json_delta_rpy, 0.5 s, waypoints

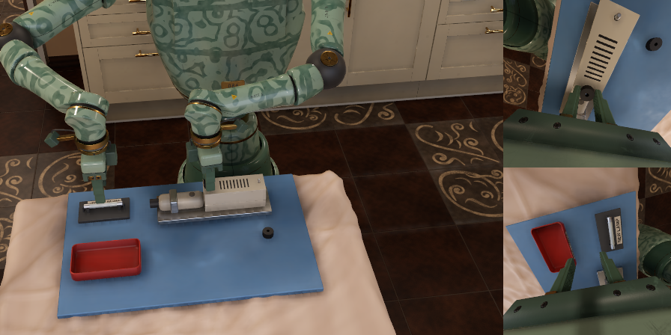R 460 -333 918, 0 -1 -100, -100 2 0, 46. L 411 -92 869, -1 0 -100, 100 10 -1, 25. Base. Camera 1635 -178 1949, -75 11 -65, 15 99 0

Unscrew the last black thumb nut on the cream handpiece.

{"right": {"position": {"x": 0.1, "y": 0.1, "z": 0.0}}, "left": {"position": {"x": 0.4, "y": -0.1, "z": -0.4}, "rotation": {"roll": -0.1, "pitch": -0.2, "yaw": 60.7}, "grip": 0.17}, "base": {"forward": 0.1, "left": 0.1, "turn_left": 0.0}}
